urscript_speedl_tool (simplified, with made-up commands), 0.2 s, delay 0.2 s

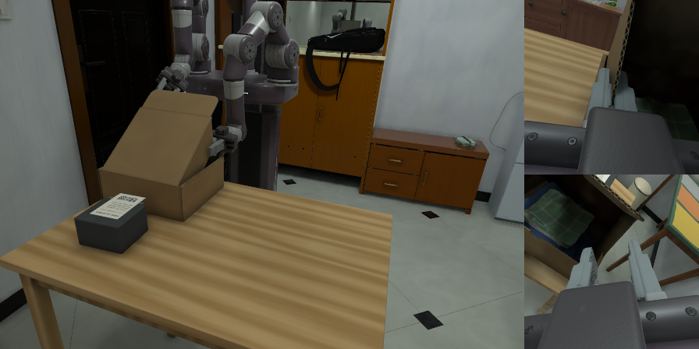R -323 256 1176, -17 42 -89, -76 -63 -15, 37. L -146 364 987, -30 -1 -95, -95 -8 30, 7. Base. Camera 510, 2 41 91, 100 -4 0

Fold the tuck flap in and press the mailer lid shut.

right: speedl(in_tool([0.051, 0.032, -0.037, 0.16, -0.08, -0.59]), a=5)
right: rq_move(154)
left: speedl(in_tool([0.000, 0.000, 0.000, 0.00, 0.00, 0.00]), a=5)
left: rq_move(241)
set_base([0.000, 0.000, 0.00])
